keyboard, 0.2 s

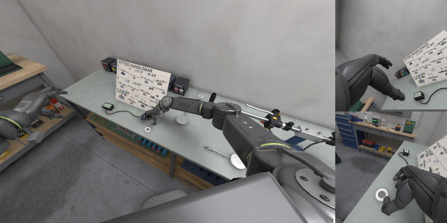R -122 587 392, -23 86 -45, -89 0 45, 31, tips 13 9 91, 13 69 91, 5 37 63, -8 34 56, -18 33 50. L -383 296 280, 1 77 64, -2 64 -77, 76, tips 12 5 104, 20 -84 105, 5 -83 106, -8 -34 56, -18 -32 50. Base. Head -14 50. Camera 638, 0 77 64, 100 0 0

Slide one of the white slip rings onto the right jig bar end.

R> a3 f17 s7 x1 L> x1
